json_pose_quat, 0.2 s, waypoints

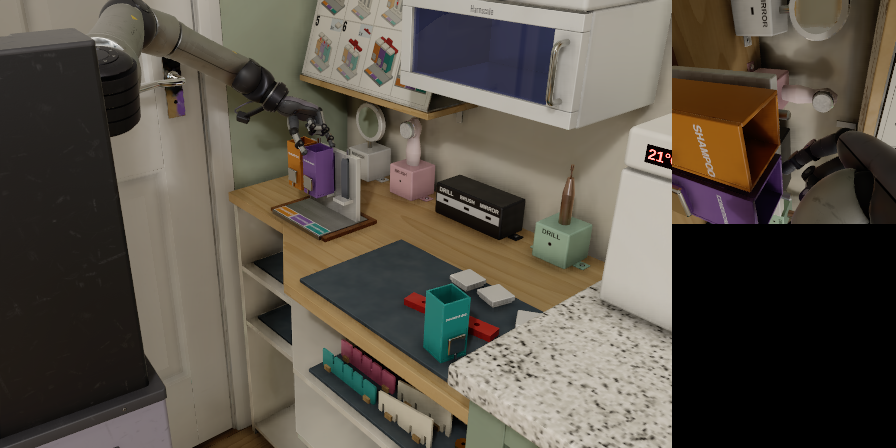R 317 -632 903, -64 -6 -77, 8 -100 1, 38, tips 12 6 104, 12 75 105, 5 37 55, -8 35 49. Base. Camera -837 43 1365, 77 -48 -43, -53 -85 -1
{"arm": {"position": [0.317, -0.632, 0.903], "rotation": [0.018, 0.939, 0.038, -0.342], "gripper": 0.038, "thumb": [0.012, 0.006, 0.104], "index": [0.012, 0.075, 0.105], "middle": [0.005, 0.037, 0.055], "ring": [-0.008, 0.035, 0.049]}, "base": [0.000, 0.000, 0.000]}

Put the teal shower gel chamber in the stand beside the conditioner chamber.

{"arm": {"position": [0.288, -0.626, 0.925], "rotation": [0.016, 0.938, 0.039, -0.345], "gripper": 0.041, "thumb": [0.013, 0.003, 0.104], "index": [0.013, 0.078, 0.105], "middle": [0.005, 0.036, 0.060], "ring": [-0.008, 0.034, 0.054]}}
